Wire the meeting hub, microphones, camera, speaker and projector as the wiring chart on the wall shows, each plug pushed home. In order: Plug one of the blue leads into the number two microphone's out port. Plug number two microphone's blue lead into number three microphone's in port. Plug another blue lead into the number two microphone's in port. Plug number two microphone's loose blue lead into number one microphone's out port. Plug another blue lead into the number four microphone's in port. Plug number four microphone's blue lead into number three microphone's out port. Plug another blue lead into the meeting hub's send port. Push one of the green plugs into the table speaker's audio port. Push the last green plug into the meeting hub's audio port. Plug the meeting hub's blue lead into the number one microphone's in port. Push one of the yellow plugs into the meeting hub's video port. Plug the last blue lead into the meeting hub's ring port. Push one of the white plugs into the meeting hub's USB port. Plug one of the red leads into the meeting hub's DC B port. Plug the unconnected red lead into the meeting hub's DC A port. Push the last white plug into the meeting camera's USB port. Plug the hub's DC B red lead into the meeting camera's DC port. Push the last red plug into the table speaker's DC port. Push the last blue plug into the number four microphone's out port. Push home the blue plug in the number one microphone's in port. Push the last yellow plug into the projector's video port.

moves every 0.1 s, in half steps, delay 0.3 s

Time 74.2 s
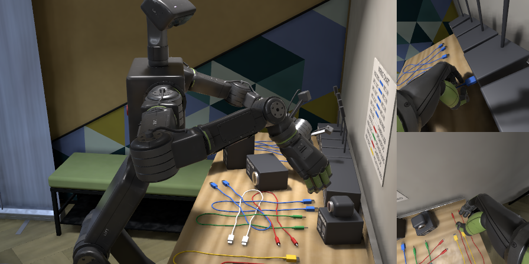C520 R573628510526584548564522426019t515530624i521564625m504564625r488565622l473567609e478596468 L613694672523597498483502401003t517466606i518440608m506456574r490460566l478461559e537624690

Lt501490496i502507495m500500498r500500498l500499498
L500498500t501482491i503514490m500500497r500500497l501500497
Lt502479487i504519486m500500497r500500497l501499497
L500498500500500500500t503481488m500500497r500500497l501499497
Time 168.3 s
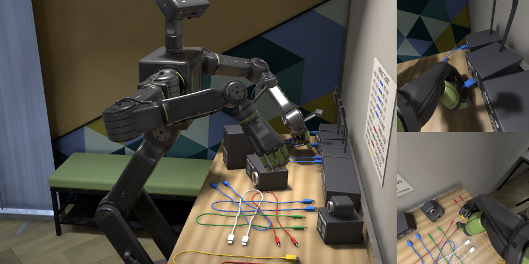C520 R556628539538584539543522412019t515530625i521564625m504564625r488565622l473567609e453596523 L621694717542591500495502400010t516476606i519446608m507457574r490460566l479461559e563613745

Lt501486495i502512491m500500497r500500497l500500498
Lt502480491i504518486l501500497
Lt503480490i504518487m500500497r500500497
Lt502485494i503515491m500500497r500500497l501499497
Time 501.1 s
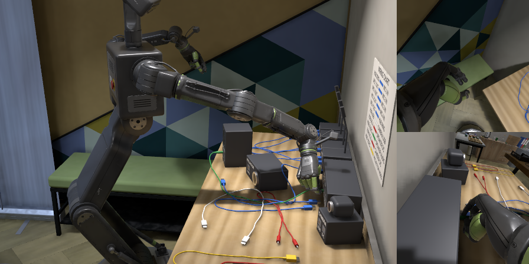C520 R607693611536591479453498412000t506540603i519555608m506545563r490543556l478542551e538617624 L504628806542584465467478408020t515471624i523436625m506436625r490460566l479461559e402599810

R484502494502480501500t503493501i499507499m500499503r500499502l500499501
R471500494502486501500t508491502i499507499m500500506r500497503l501497503
R468498494500492500500t510492503i499505500m500500506r500498506l500499504
R470500495500494500500t508498502i500501500m500500506r500499504l500499503
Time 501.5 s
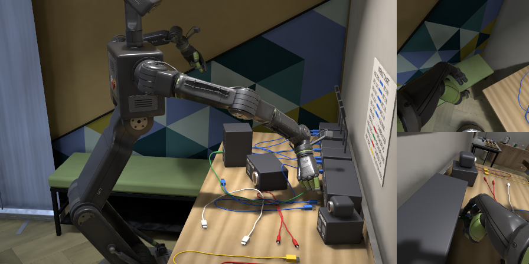C520 R607693611541590487473498404000t506537603i518559608m506545563r490543556l478542551e537612613 L505628806542584465468478408020t515471624i523436625m506436625r490460566l479461559e402599810

R481500497t504502501i500499500m500499505l500501504
Rm500499504r500500502l501499504
Rt501502500m500500502r500500502l501499504
Rm500500501r500500502
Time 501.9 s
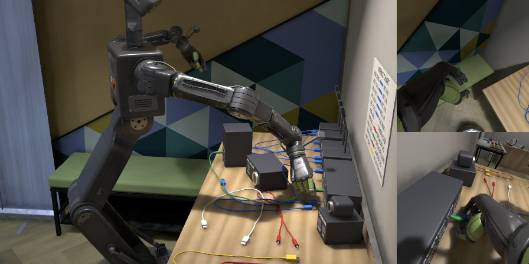C520 R601693610541591489479498402010t516529606i518564608m506544571r490541561l478540555e536609605 L505628806542584465467478408020t515471624i523436625m506436625r490460566l479461559e402599810

Rr500500502
Rt502501500r500500502
Rr500500502
Rt501501499
hold
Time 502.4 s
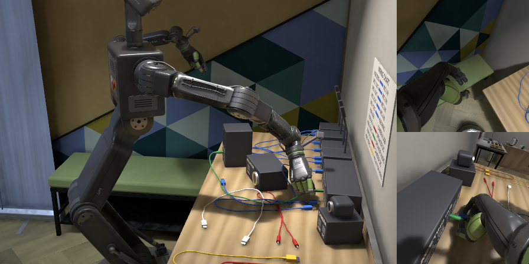C520 R601693610541591489479498402008t517530607i518564608m506543574r490540565l479539559e535608605 L505628806542584465467478408020t515471624i523436625m506436625r490460566l479461559e402599810

hold
R500498497
Rt501502499
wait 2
R503498505500502500500
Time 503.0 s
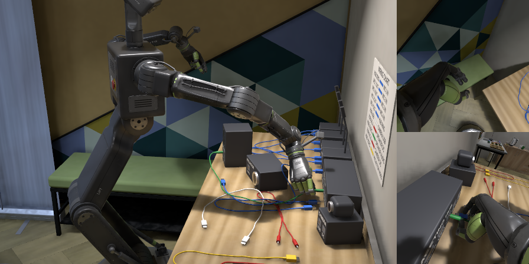C520 R601693610541591489479498402008t518530606i518564608m506543574r490540566l479539559e535609605 L505628806542584465467478408020t515471624i523436625m506436625r490460566l479461559e402599810

R505496515500506500500
R504498514t500501500
R500498506t499500501
Rt499499501
hold
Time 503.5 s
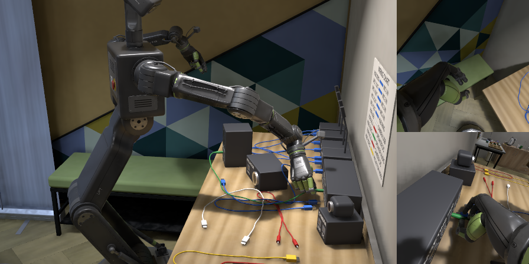C520 R602693612541591488476498403006t518532606i518564608m506543574r490540566l479539559e536609607 L505628806542584465467478408020t515471624i523436625m506436625r490460566l479461559e402599810

Rt500504500i501495500
hold
Ri501495500
Rt500502500i500495500
Ri499500500
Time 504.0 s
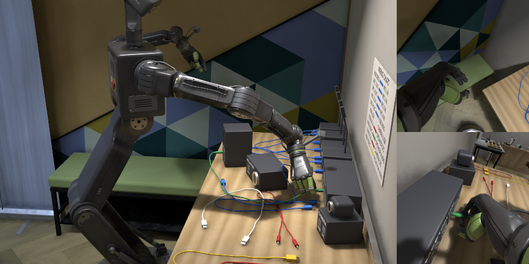C520 R602693613540591488476498403004t518533607i518561608m506543574r490540566l479539559e536609608 L505628806542584465467478408020t515471624i523436625m506436625r490460566l479461559e402599810

Rt500501500i500501500
Rt500502500
Rt500503500
Rt500503500
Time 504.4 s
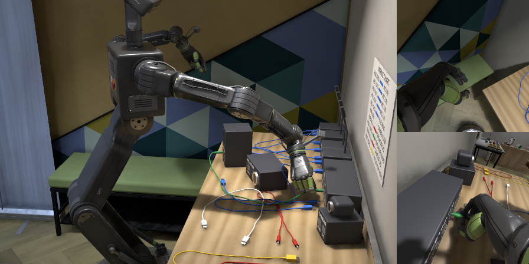C520 R602693612540591488476498403000t518536607i518558608m507543574r490540566l479539559e536609608 L505628806542584465467478408020t515471624i523436625m506436625r490460566l479461559e402599810

Rt500504500
Rt500500498i500497498
Rt500502497i500495497m500500497r500500497l500500498
Rl501500497
Rt501502499m500500497r500500497
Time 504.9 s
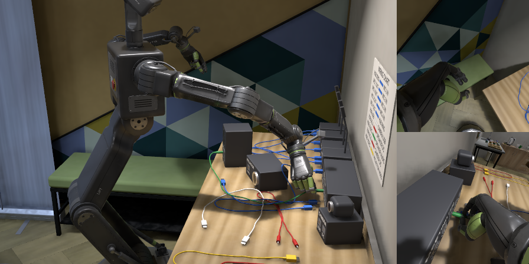C520 R602693613541591488476498403000t518539607i518560608m507543574r490540566l479539559e536609608 L505628806542584465467478408020t515471624i523436625m506436625r490460566l479461559e402599810

Ri501496499m500500497r500500497l501501497
Rm500500497r500500497
Rm500500497r500500497l500500498
Rm500500497r500500497l500500498
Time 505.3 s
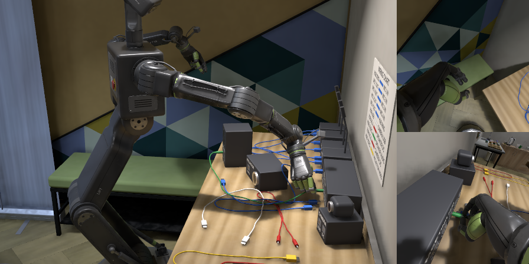C520 R602693613540591488476498403000t517538605i518559607m507543571r490540563l479539557e536609608 L505628806542584465467478408020t515471624i523436625m506436625r490460566l479461559e402599810

hold
hold
R503498500500504500500t501505498i501495497m500501498r499501499l500501499
R507496498501508498500t501507497i501493496
R510494498501510498500t501508496i501491495m500501498r500501499l500501499
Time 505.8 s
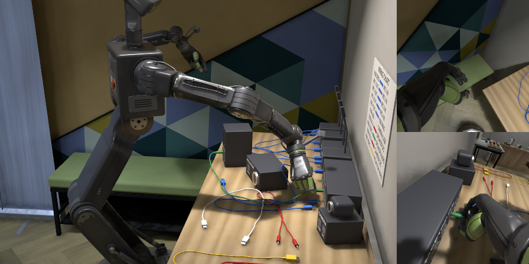C520 R602693613541591488476498403000t518538606i519558608m507543566r490540559l479540553e536609608 L505628806542584465467478408020t515471624i523436625m506436625r490460566l479461559e402599810

R510494498500510500500t502509495i502490494m500501498r500501498l500501499
R508496497500506500500t503510495
Ri502489494r500501499l500501499
Rr500502499
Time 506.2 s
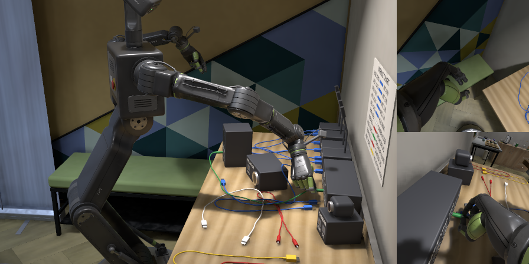C520 R603693613540591487471498404000t516539606i518558608m507544564r490541558l478541552e537610609 L504628806542584465467478408020t515471624i523436625m506436625r490460566l479461559e402599810

hold
hold
R510498495500504500500t504512493i503487492
R512496495500506500500t504513492i503486491m500500501r500499501
R515496495501508498500
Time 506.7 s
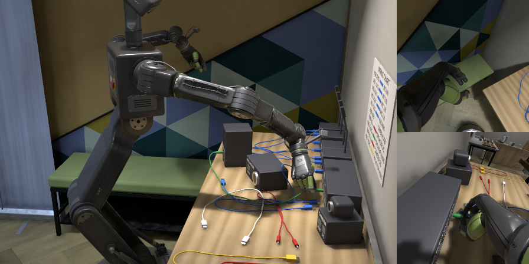C520 R603692613540591485469498405000t516539606i518558608m507545563r490543556l478542551e537611611 L504628806542584465467478408020t515471624i523436625m506436625r490460566l479461559e402599810

R515496492501508498500t504514492i503485490l501499501
R514496493t505514492
Rt506515491i503484490
hold
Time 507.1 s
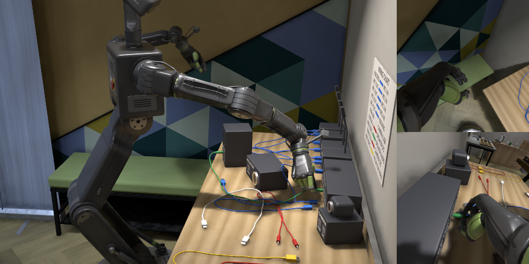C520 R603692613539591484465498406000t516539605i518559608m507545563r490542556l478542551e537611613 L504628806542584465467478408020t515471624i523436625m506436625r490460566l479461559e402599810

Rt507516490i503483489l500501499
hold
Rt507517489m500500499r499501499
hold
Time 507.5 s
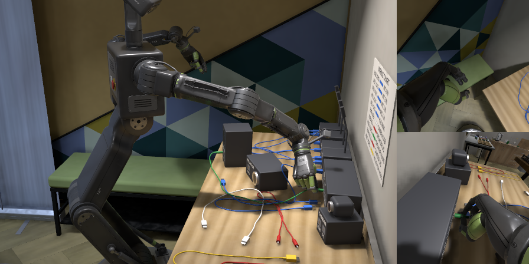C520 R604692612539591484464499407000t515539606i518558608m507545564r490542557l479541552e537612614 L505628806542584465467478408020t515471624i523436625m506436625r490460566l479461559e402599810

Rt505513492i503487492
R504496495t502505498i501495498m500500501r501500500
R503498497t500499500i500501500m500500501r501499501
R501498498t500497500i500503500
Rt500497500
R493500499500494500500
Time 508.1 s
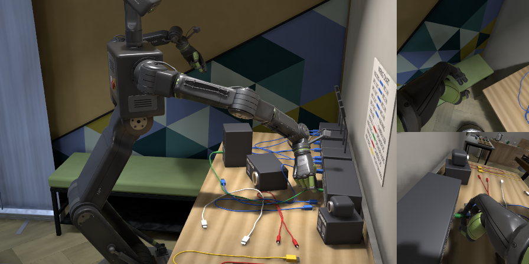C520 R604692613539591483464498407000t515538606i518558608m507545563r490543556l478542551e537612614 L505628806542584465467478408020t515471624i523436625m506436625r490460566l479461559e402599810

R486502498500486500500
R483502498500482500500
R484500500500484500500
R489500501500490500500t501498500m500499503r500499502l500499502
